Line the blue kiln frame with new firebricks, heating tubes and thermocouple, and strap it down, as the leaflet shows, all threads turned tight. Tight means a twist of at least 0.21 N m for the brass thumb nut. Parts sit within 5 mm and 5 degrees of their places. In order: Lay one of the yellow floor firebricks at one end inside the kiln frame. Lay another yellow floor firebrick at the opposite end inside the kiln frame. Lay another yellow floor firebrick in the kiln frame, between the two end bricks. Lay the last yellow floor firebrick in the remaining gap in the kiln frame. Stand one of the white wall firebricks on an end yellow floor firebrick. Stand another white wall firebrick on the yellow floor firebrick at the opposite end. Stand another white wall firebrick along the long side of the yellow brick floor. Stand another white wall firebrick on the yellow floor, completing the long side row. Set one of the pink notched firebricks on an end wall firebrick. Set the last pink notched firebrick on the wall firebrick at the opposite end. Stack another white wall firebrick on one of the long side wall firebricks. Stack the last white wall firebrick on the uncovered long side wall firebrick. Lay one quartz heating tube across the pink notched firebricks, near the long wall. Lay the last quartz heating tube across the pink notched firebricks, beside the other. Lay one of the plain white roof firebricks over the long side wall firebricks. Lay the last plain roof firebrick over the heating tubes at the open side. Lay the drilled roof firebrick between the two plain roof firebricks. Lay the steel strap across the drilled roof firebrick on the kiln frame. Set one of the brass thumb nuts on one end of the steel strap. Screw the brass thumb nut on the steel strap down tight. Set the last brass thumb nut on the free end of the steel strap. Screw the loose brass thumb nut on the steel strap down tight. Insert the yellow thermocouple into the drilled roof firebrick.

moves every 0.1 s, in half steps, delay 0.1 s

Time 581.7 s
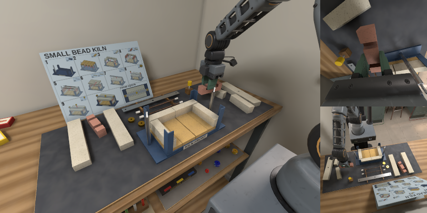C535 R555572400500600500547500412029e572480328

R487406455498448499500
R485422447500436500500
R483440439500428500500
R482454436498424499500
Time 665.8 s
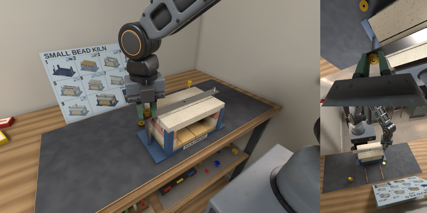C535 R490565336500600500600500503025e555474302

R502502501500614500500
R502502501500614500500
R503502499500612500500
R503502499500606500510
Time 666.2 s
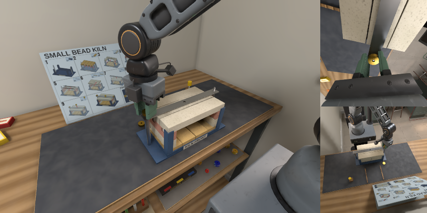C535 R490565336500600500569500427025e555474302

R504502500500576500505
R504502500500538500500
R504502500498514499500
R500500500500504500500
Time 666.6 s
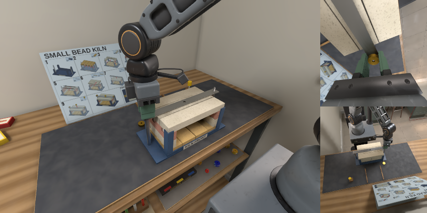C535 R490565336500600500529500404035e555474302

hold
R500500500
hold
hold
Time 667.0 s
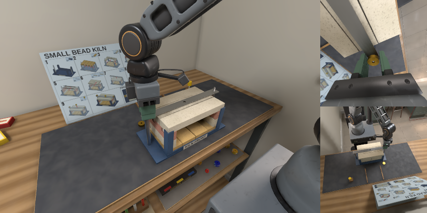C535 R490565336501600500528500404030e555474302

hold
R484502495500494500500
R471504490500488500500
R471504486500488500500
R483500485500488500500
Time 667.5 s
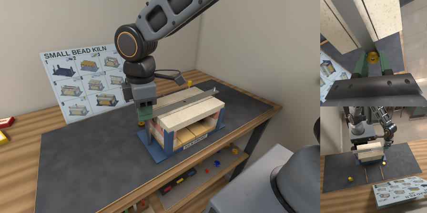C535 R486566334501600500533500406030e552475302

R513498498500486500500
R541500513500486500500
R557500522500486500500
R556500523498486499500
